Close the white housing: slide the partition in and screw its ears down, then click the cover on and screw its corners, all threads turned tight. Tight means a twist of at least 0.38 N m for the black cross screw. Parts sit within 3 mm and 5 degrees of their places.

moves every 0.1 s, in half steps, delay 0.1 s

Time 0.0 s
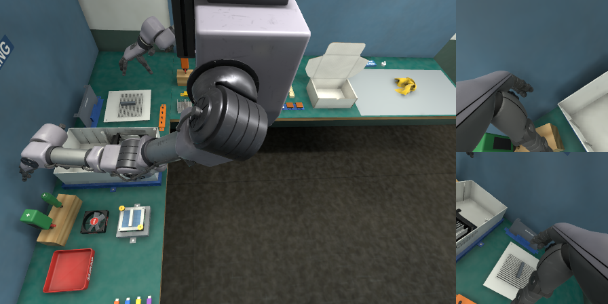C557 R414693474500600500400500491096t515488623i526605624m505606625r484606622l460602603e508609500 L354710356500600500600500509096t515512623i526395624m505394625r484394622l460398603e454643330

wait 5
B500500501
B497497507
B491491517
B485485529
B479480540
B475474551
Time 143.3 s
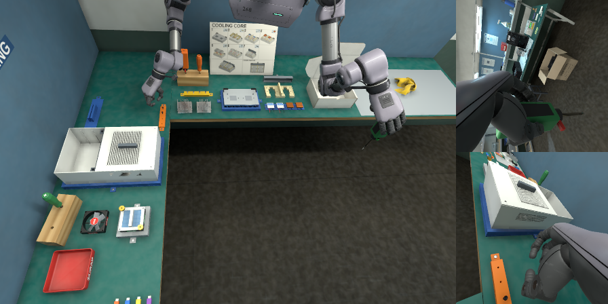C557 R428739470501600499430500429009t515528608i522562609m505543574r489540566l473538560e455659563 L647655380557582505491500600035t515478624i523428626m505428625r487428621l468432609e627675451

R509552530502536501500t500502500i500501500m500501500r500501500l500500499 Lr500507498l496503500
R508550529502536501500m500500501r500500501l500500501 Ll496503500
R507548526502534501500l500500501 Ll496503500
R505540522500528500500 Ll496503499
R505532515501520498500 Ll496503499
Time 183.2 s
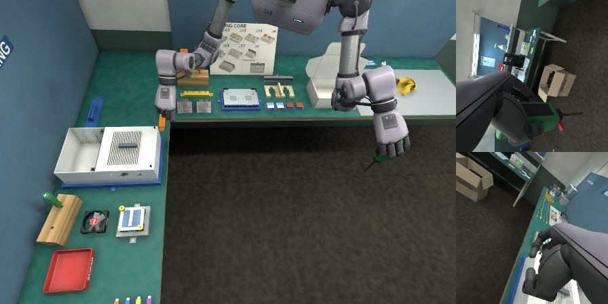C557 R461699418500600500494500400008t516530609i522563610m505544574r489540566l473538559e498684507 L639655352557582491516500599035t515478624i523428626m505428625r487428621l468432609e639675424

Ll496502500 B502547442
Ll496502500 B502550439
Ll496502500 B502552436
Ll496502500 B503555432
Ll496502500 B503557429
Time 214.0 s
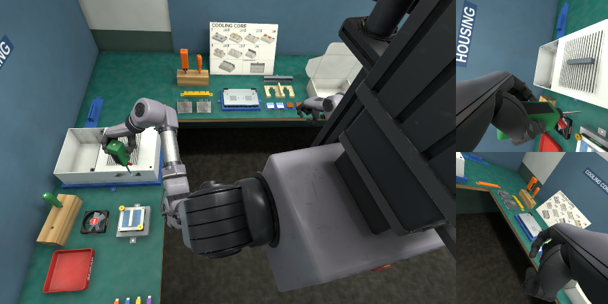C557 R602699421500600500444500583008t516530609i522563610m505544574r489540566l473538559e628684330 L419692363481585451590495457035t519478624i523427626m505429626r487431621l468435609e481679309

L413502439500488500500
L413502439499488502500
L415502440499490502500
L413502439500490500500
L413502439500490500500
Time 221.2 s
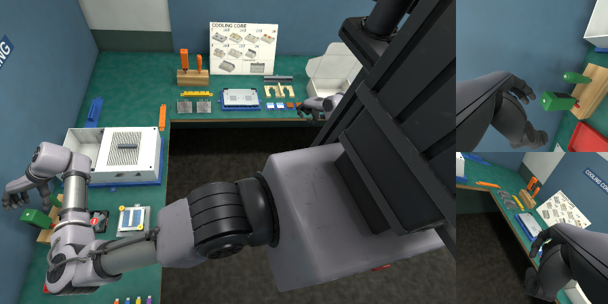C557 R602699421500600500444500583008t516530609i522563610m505544574r489540566l473538559e628684330 L366696317492585447597495478060t515491624i524416626m505415625r486415621l464416609e434649264

hold
L500500500
hold
hold
hold
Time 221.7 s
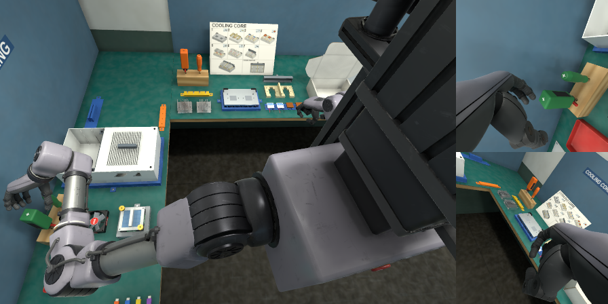C557 R602699421500600500444500583008t516530609i522563610m505544574r489540566l473538559e628684330 L367696317493585447597494478060t515491624i524416626m505415625r486415621l464416609e434649265

hold
hold
hold
hold
hold
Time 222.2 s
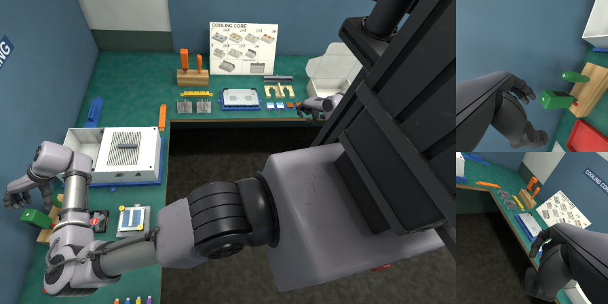C557 R602699421500600500444500583008t516530609i522563610m505544574r489540566l473538559e628684330 L367696317493585447597494478060t515491624i524416626m505415625r486415621l464416609e434649265

done
